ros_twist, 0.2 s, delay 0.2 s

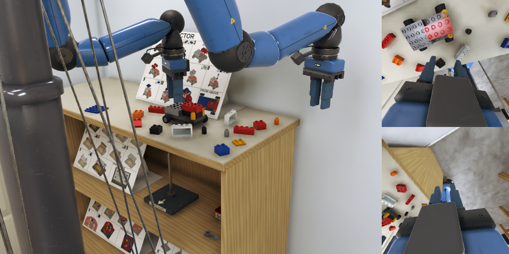R 534 -338 131, 0 0 -100, -26 -97 0, 24. L 382 64 115, 0 -1 -100, -47 -88 1, 47. Base. Camera -445 -737 458, 69 62 -36, 66 -75 -3

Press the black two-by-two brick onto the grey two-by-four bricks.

right_twist: {linear: {x: 0.000, y: 0.000, z: 0.000}, angular: {x: 0.00, y: 0.00, z: 0.00}}
right_gripper: {position: 0.024}
left_twist: {linear: {x: -0.097, y: 0.071, z: -0.118}, angular: {x: -0.01, y: 0.00, z: -1.20}}
left_gripper: {position: 0.047}
cmd_vel: {linear: {x: 0.000, y: 0.000}, angular: {z: 0.00}}
